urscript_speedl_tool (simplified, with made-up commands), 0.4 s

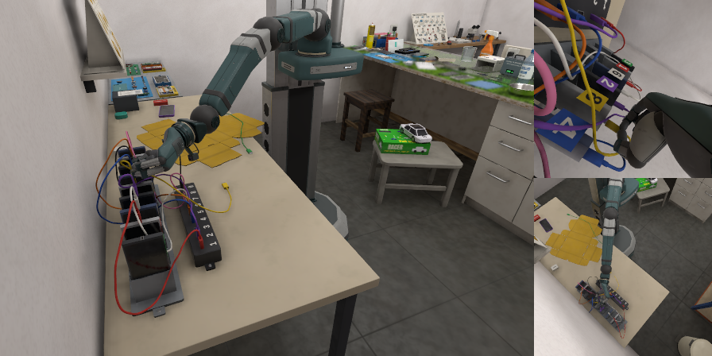R -308 366 641, -91 22 -35, 34 -6 -94, 0, tips 17 40 107, 19 53 109, 7 45 62. Base. Camera 556, 0 51 86, 100 0 0

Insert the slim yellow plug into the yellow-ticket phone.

speedl(in_tool([0.017, -0.003, 0.001, 0.00, 0.00, 0.00]), a=5)
rq_move(254)
set_thumb([0.000, 0.000, 0.000])
set_index([0.000, 0.000, 0.000])
set_middle([0.000, 0.000, 0.000])
set_base([0.000, 0.000, 0.000])
